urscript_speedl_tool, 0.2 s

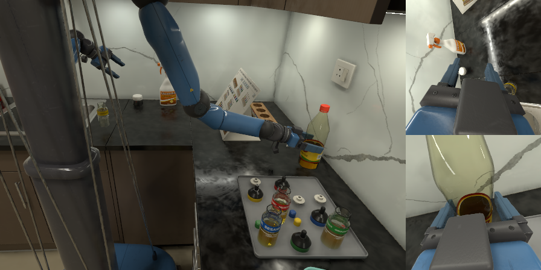R 486 504 884, 97 24 -2, -2 0 -100, 94. L -392 323 1205, 61 67 42, -24 66 -71, 60. Base. Camera 616, 2 48 88, 100 -5 0

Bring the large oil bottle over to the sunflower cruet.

speedl(in_tool([0.012, 0.000, 0.051, 0.00, 0.00, 0.00]), a=5) # right
rq_move(0) # right
speedl(in_tool([0.000, 0.000, 0.000, 0.00, 0.00, 0.00]), a=5) # left
rq_move(91) # left
set_base([0.000, 0.000, 0.00])
